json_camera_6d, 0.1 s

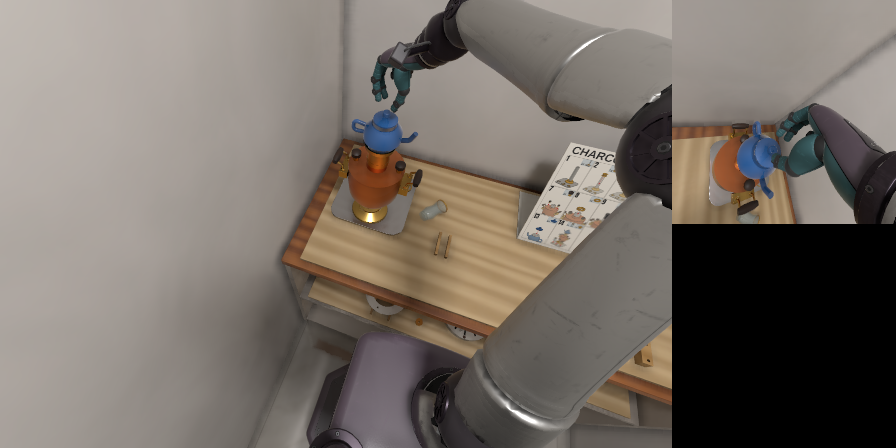R 110 -262 652, -3 50 87, -55 -73 40, 27, tips 15 26 125, 24 68 126, 6 68 125, -10 40 66, -21 39 60. Base. Camera 856, 0 -51 -86
{"arm": {"position": [0.110, -0.262, 0.652], "rotation": [-0.836, 0.464, -0.294, -0.548, -0.734, 0.402], "gripper": 0.027, "thumb": [0.015, 0.026, 0.125], "index": [0.024, 0.068, 0.126], "middle": [0.006, 0.068, 0.125], "ring": [-0.010, 0.040, 0.066], "little": [-0.021, 0.039, 0.060]}, "base": [0.000, 0.000, 0.000]}

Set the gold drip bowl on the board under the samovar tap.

{"arm": {"position": [0.115, -0.262, 0.650], "rotation": [-0.836, 0.463, -0.295, -0.548, -0.733, 0.402], "gripper": 0.030, "thumb": [0.015, 0.020, 0.125], "index": [0.024, 0.074, 0.126], "middle": [0.006, 0.073, 0.125], "ring": [-0.010, 0.040, 0.065], "little": [-0.021, 0.040, 0.059]}, "base": [0.000, 0.000, 0.000]}
